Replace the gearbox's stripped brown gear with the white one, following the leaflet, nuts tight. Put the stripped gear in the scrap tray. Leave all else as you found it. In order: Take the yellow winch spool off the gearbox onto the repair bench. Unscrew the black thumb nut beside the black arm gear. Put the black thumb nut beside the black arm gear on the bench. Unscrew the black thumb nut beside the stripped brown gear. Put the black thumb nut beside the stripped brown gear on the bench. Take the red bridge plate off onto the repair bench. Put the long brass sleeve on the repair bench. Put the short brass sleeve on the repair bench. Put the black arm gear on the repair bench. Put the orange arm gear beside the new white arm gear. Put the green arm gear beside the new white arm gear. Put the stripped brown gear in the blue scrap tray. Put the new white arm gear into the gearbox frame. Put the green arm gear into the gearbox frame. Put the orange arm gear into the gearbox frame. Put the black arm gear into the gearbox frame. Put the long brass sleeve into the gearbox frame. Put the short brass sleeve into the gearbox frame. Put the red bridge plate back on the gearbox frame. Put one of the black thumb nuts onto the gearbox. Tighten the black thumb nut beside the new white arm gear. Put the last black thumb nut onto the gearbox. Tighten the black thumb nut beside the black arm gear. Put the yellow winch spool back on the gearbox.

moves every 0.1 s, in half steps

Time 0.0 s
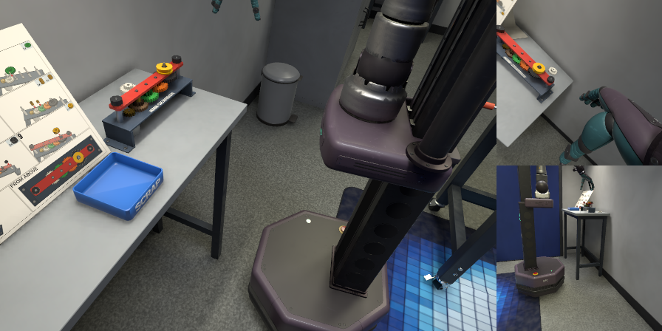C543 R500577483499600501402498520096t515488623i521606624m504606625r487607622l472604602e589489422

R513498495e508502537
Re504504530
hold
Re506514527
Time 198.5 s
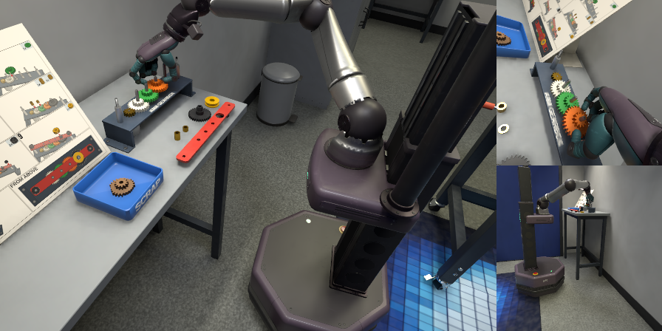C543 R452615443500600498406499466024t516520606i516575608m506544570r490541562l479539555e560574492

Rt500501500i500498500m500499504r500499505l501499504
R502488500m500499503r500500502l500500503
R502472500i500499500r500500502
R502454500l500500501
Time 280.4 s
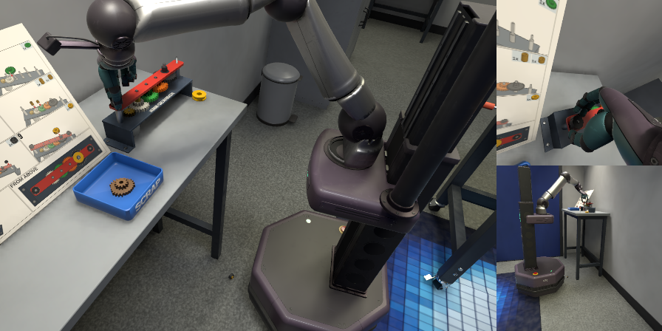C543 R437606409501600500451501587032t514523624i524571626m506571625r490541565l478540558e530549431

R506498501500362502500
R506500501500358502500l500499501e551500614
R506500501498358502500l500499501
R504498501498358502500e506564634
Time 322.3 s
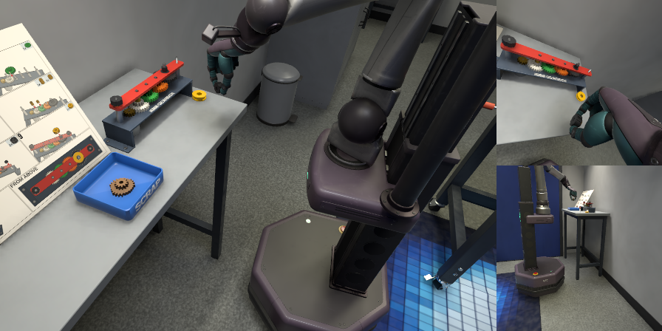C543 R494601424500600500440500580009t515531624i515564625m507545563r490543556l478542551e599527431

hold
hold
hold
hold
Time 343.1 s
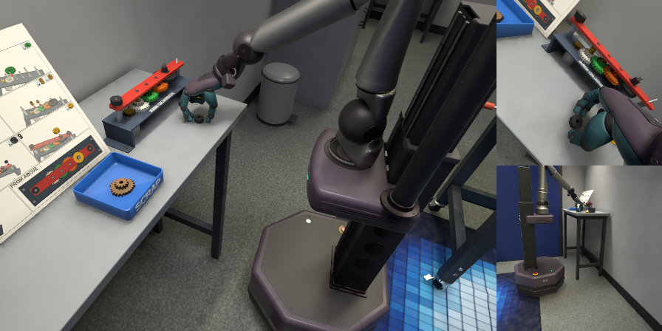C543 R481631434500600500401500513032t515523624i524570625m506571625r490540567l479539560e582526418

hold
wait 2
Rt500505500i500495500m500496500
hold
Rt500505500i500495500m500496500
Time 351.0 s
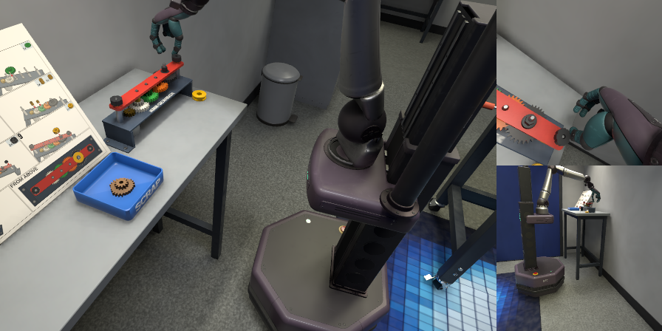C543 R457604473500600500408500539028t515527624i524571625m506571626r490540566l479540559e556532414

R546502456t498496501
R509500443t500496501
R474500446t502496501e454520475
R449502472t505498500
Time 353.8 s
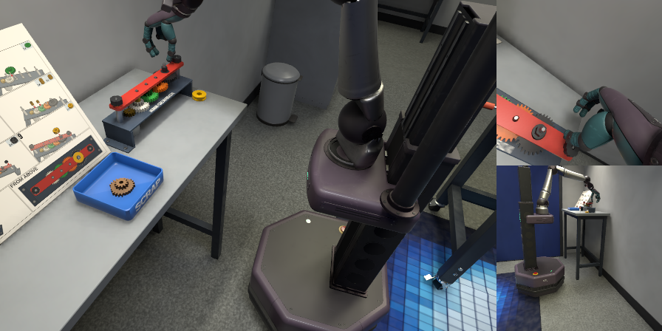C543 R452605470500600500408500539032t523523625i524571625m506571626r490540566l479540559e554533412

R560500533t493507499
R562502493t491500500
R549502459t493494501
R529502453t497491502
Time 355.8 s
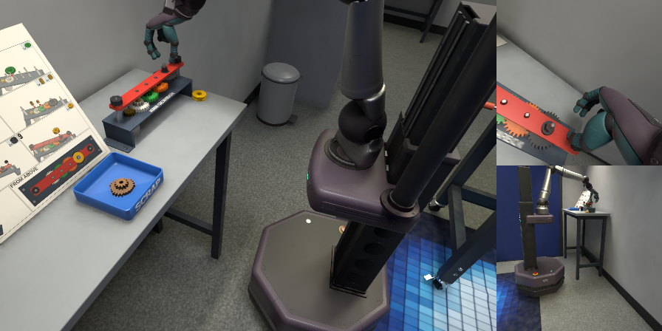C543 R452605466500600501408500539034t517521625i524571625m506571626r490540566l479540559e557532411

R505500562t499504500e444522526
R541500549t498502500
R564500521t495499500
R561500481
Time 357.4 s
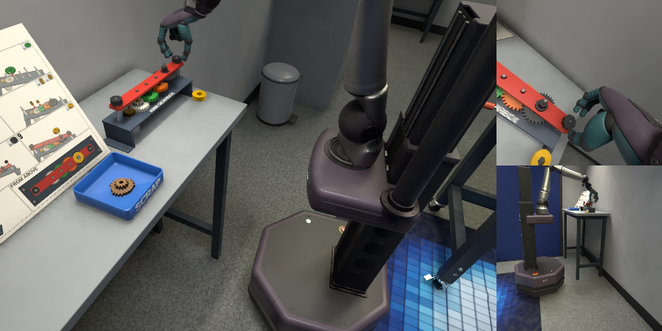C543 R461605469500600500404500528033t515523624i524571625m506571626r490540566l479540559e563530416

R511504467500414500500e464512542
R506500489500392500500
R502500498498374500500
R502498502498388502500
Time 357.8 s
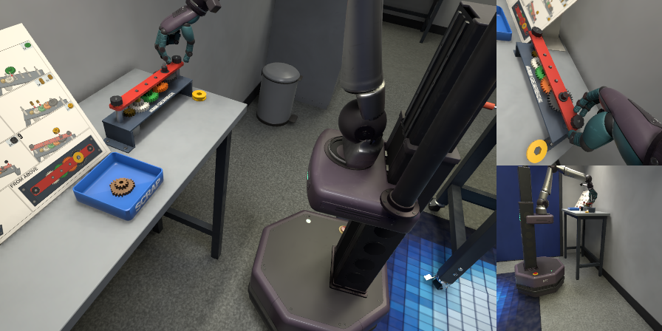C543 R462606466501600501405501468033t515523624i524571625m506571626r490540566l479540559e560531423

R503500504496426503500
hold
hold
hold
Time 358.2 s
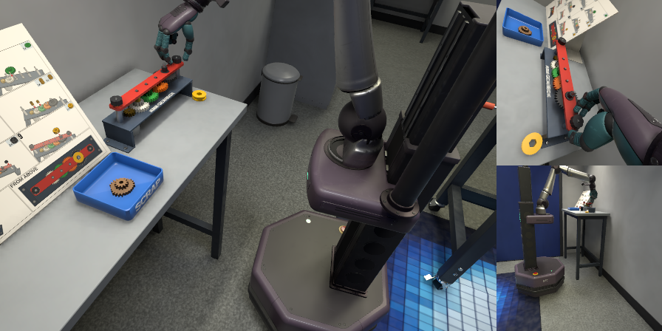C543 R462606466500600500415500447033t515523624i524571625m506571626r490540566l479540559e555533429

hold
Rt500505500i499496500m500494500
hold
Ri500496500m500494499
Rt500504500i500496500m500494499
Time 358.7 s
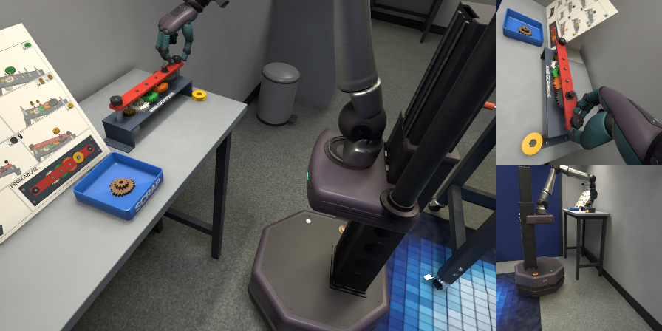C543 R462606466500600500415500447024t515527624i523567625m506565625r490540566l479540559e554533429

Rt500504500i500496500m500495500
Ri500496500m500501500
Rt499499500i500496500m500501500
Ri500498500
Rt500507498i499498499m500494498r500500499
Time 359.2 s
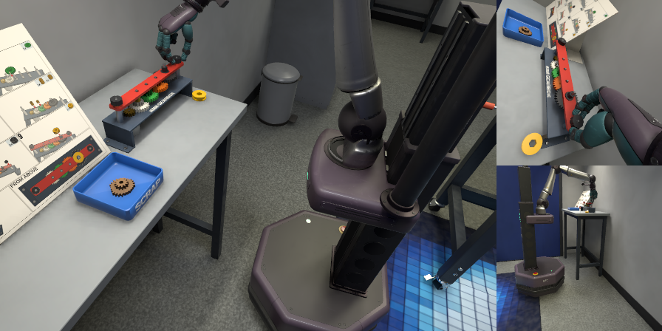C543 R462606466500600500415500447020t515528624i524563625m506564625r490540566l479540559e554533429

Rt501513496i499495498m500492497r500500497l500500498
R504500499500506500500t501509498i499497499m500494498l501500497
R502500500500544500500t500510498i500496499m500494498r500500497
R502500500502586500500t500511497i499495499m499493498r500500497l501501498
R504500499502612500500t501513497r500500497l500500498
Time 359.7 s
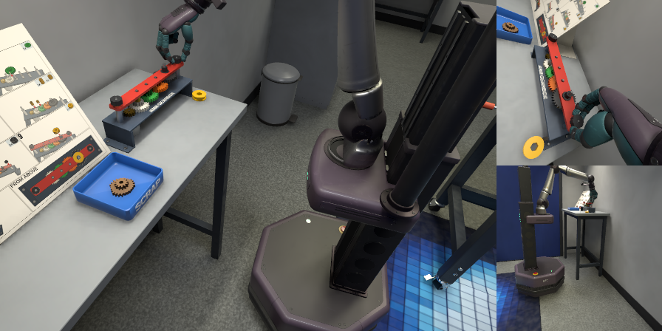C543 R462606466501600500406501465018t515530624i524562625m507563625r490540562l479540556e558532426

R504500499502618502500r500500497l500500498e521490434
R504500501500616502500t502514496i499494498m500491497r500500497l500500498
R504502501502612502500t502515495i499493497m500490496l500501498
R504500501502606502500t502516495i499492497r500501498l500501498e455522411
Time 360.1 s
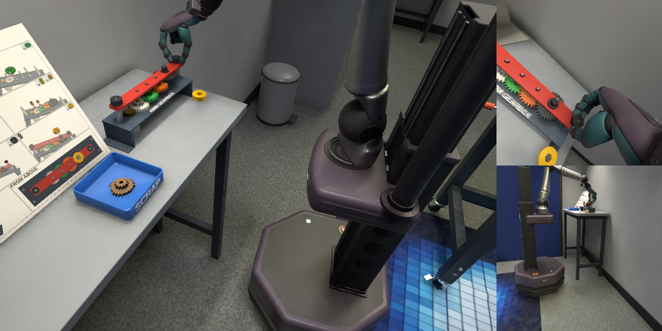C543 R462606466501600499405501530017t514531624i523562625m506564626r491540559l479540553e565529415

R504500501502578502500m499489496r499501498l500501498
R504498501502546502500i499494498
Rt505517495r499501499l500501499
hold
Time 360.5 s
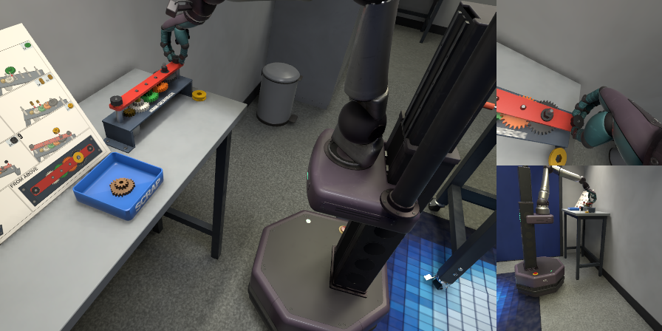C543 R462606466500600500420500560016t512531624i524561624m506564626r490541557l478541552e563531406

hold
Rt507517495r500502499
R507500503500520498500
R505500503500558498500
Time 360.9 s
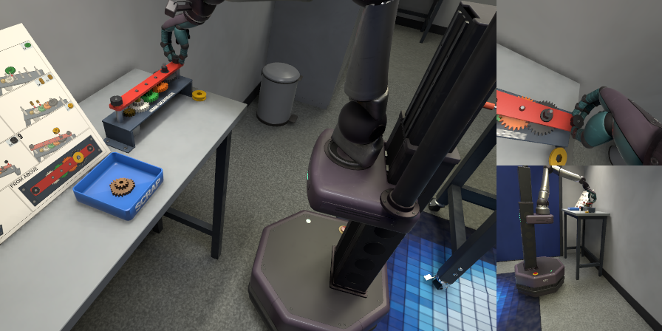C543 R462606466500600500422500563016t513531624i524561624m505563626r490542556l478542551e562531405

R504500501502582500500
R504498499504570499500
hold
Rt509517495
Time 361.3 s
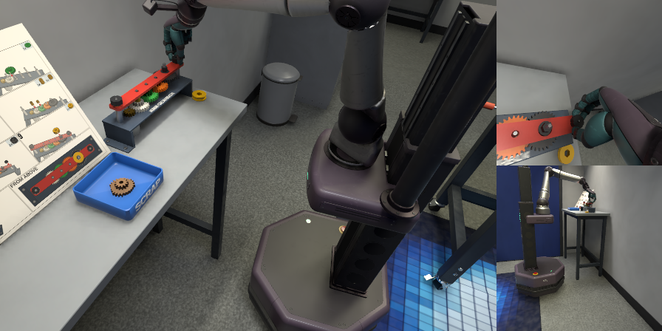C543 R462606466500600500450500586015t511531624i524561624m505562626r490543556l478542551e554537393

hold
hold
Rt508515495m500491496
Rt504507498i499497499m500496498
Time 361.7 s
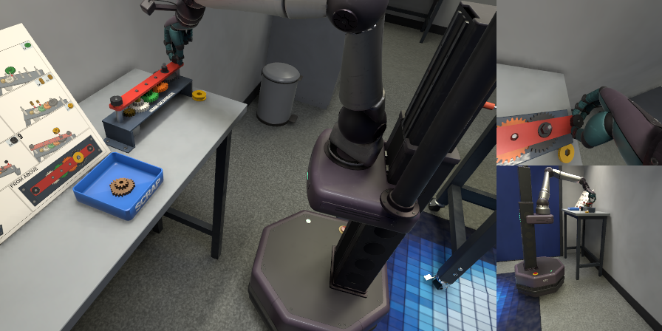C543 R462606466501600500452500587015t513531624i524561624m505562626r490543556l478542551e553538392

Rt500499500i500501500m500501500
Rt500497500i500503500m500503500
Rt500496500i500505500m500504500
Rt501493500i500508500m500508500r500498502l500499501
Rt502494500i499508501r500499504l501498505
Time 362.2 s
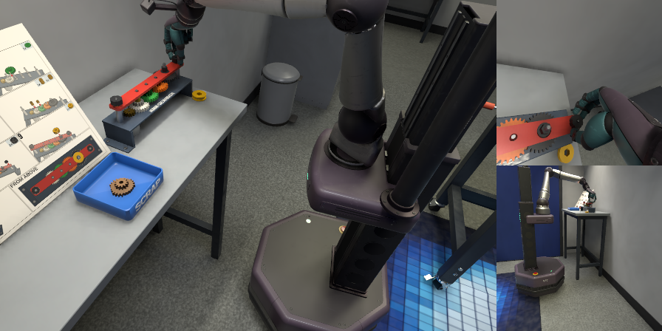C543 R462606466501600500452500588025t512526624i525567624m505567626r490542556l478542551e553538392

R504500499i499504501m501504500l500499503
Rt502499500r500499506l501498505
Rl500499504
Rr500499505
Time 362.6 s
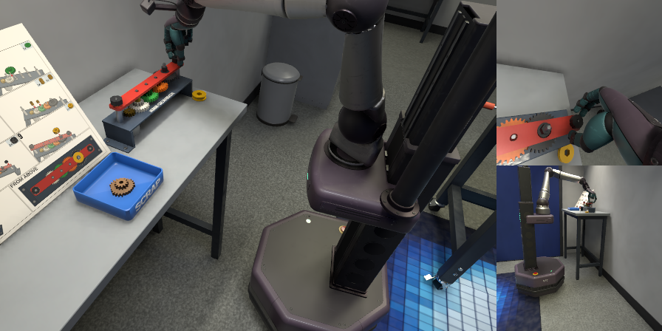C543 R462606466501600500452500588033t515522624i524571625m506571626r490540563l479539557e553538392

R504498499500474502500r500500502
R506500499498440500500r500500502l501500501
R506500501498412500500
R506498501498398502500
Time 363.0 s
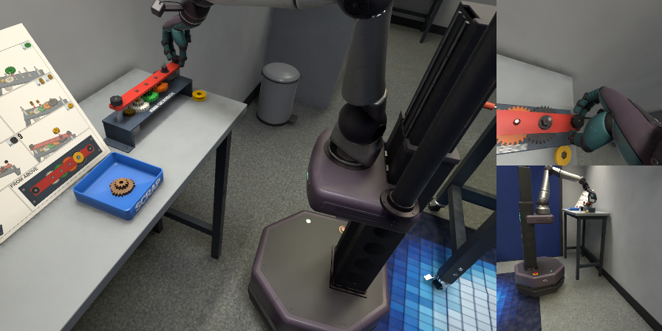C543 R462606466501600499431501572033t515523624i524571625m506571626r490540566l479539559e559533401

R504496501500392502500
R504494499501390504500e492494589
R504494501501390504500
R502494500499390504500
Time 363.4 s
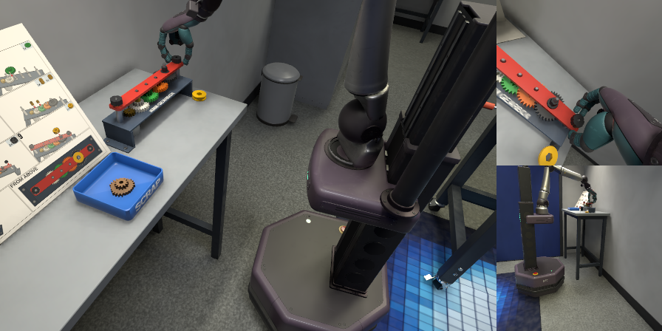C543 R462606466502600500402502519033t515523624i524571625m506571626r490540566l479539559e565529417

R502496502499414504500
R502498502499448504500
R504500499498476502500
hold
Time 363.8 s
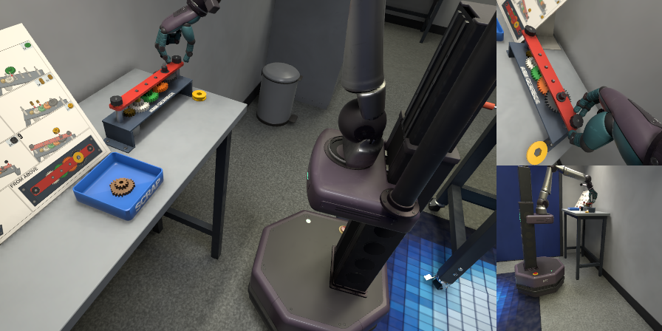C543 R462606466500600501402500481033t515523624i524571626m506571626r490540566l479539559e561530423

hold
hold
R502500500t500504501i500494500m500494500
hold
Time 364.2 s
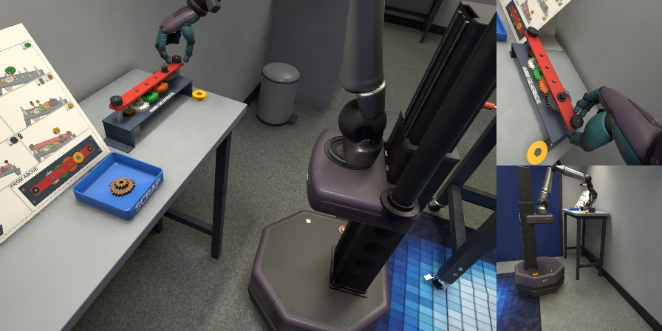C543 R462606466500600500402500480029t515524625i524568626m506568626r490540566l479539559e561530423

Rt500504500i500494500m500494500
Rt500506500i500494500m500494500
Rt500506500i500494500m500494500
Rt500505500i500494500m500499500
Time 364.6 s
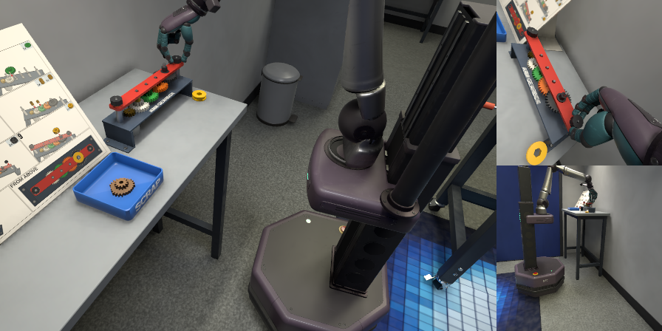C543 R462605466500600500402500480019t515528625i524562626m507563626r490540566l479539559e561530423

Rt500505498i499497499m500497498
Rt501512496i499494498m499494497r500500498l500500498
Rt502518494i498491496m499490496r500500497
Rl501500497
R504500501500510500500t502518494i498490496m500490496r500500497
R504500501500544500500i499490497r500500497l501501498
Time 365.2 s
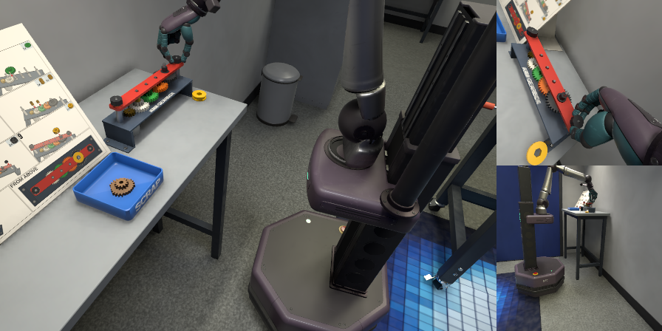C543 R462606466500600500402500481017t515530624i523562625m506562625r490540563l479539556e561530423

R504500501500578500500t501517495i499491497l500500498
R504500501500600500500t501512497i499493498m500492497r500500497l500500498
R504500501502608502500t503514496i498493498m499490496l500500498e475510428
R505502503502610502500t506516496i498493498m499487496r500501497l500501498
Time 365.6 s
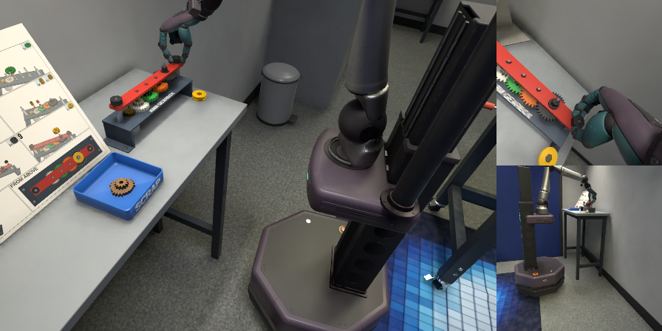C543 R462606465501600499404501529016t511531624i524559625m507565626r490540559l479540554e565529416

R505502503502616500500t507517495m498486495l500501498
R505500503502618500500t509516495m499488496r500501498e400560374
R507498505504592499500t512517495r500501498l500501499
R509498504504556501500
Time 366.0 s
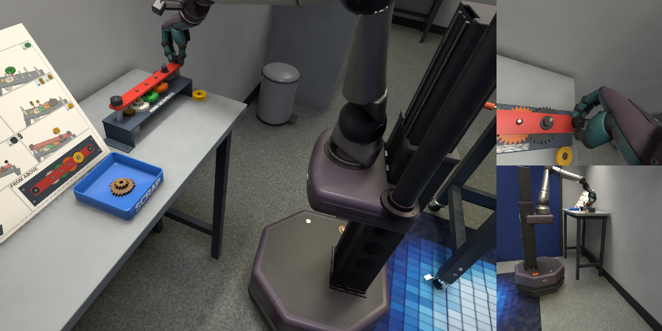C543 R461606465500600499439501579014t506532623i524557624m506564626r490541557l479541552e558534399

Rt516517495r499501499l500501499
R511498506502512500500t518517495m499487495r499502499
hold
Rm499485494
